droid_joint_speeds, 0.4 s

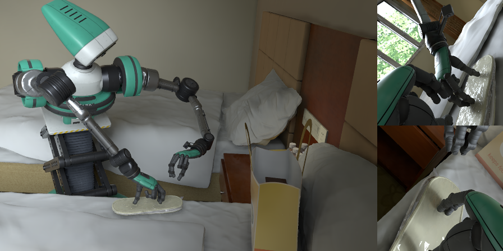R joints 127 -9 -146 84 -135 0 -104, 522 130 30, 0 0 -100, 34 94 0, 81, tips 15 -2 125, 24 93 125, 6 96 125, -10 40 66, -21 39 60. L joints 30 78 -37 97 165 -50 -130, 505 264 103, 39 -51 -77, -7 82 -57, 25, tips 15 -27 124, 24 -67 126, 6 -67 125, -10 -40 66, -21 -39 59. Torso joints 67. Camera 1709 -420 819, -81 49 -34, 50 86 5

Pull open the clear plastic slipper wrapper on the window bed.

[0.00, 0.00, 0.00, 0.00, 0.00, 0.00, 0.00, 0.35, 0.002, 0.018, 0.003, 0.000, -0.022, 0.000, 0.000, -0.016, 0.000, 0.000, 0.000, -0.005, 0.000, -0.001, -0.005, 0.00, 0.00, 0.00, 0.00, 0.00, 0.00, 0.00, 0.74, 0.000, 0.000, 0.000, 0.000, 0.000, 0.000, 0.000, 0.000, 0.000, 0.000, 0.000, 0.000, 0.000, 0.000, 0.000, 0.000]
